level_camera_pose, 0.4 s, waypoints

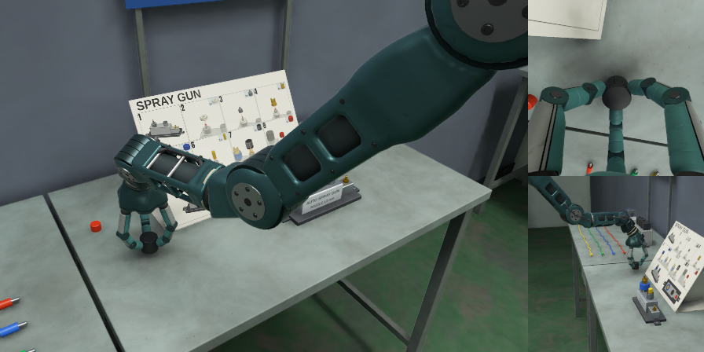R -215 606 699, -1 100 1, 33 1 -94, 32, tips 0 -24 152, 22 13 152, -20 12 151. Base. Camera 1498, 2 54 84, 100 -4 0
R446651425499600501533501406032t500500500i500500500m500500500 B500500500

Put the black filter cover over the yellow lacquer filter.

R456643416484598514532518407016t500510496i487493494m510494496
